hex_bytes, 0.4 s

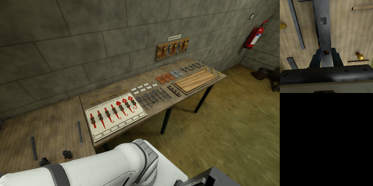R -298 662 -180, 1 100 -2, 86 0 52, 28. Base. Camera 774, 0 70 72, 100 0 0

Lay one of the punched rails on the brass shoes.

7DA7E6839809827803FFF800800800
